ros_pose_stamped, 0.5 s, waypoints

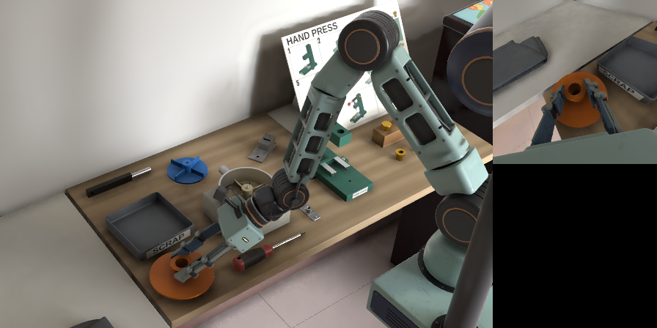R 426 372 834, 33 72 -62, 91 -41 0, 46. Base. Camera -466 935 1949, 61 -49 -63, -61 -79 3
pose: {position: {x: 0.4259, y: 0.3724, z: 0.8340}, orientation: {x: -0.756, y: -0.487, z: -0.369, w: 0.236}}
gripper: {position: 0.0456}
base: {forward: 0.0000, left: 0.0000, turn_left: 0.000}

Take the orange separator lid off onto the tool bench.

pose: {position: {x: 0.4263, y: 0.3726, z: 0.8229}, orientation: {x: -0.756, y: -0.487, z: -0.368, w: 0.236}}
gripper: {position: 0.0365}
base: {forward: 0.0000, left: -0.0002, turn_left: 0.000}
